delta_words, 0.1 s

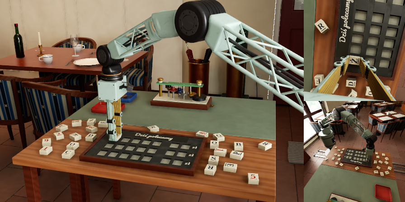R -170 647 1456, 0 100 0, -29 0 -96, 43. Base. Camera 690, -1 33 94, 100 2 0

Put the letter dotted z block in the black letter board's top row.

R right 0 open 13 B500500500
